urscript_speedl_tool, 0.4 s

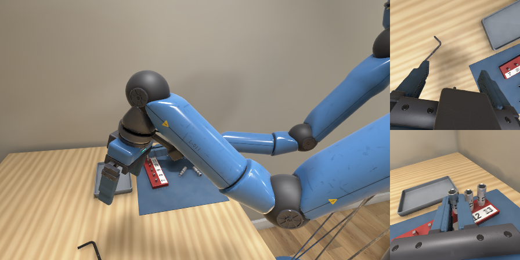R -127 412 670, -96 28 -4, -4 -1 100, 15. L -138 316 377, -29 96 7, 30 3 95, 94. Camera 470, 3 42 91, 100 -8 0

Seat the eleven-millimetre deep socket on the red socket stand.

speedl(in_tool([-0.003, -0.001, 0.008, -0.03, 0.03, 0.04]), a=5) # right
rq_move(255) # right
speedl(in_tool([0.000, 0.000, 0.000, 0.00, 0.00, 0.00]), a=5) # left
rq_move(0) # left
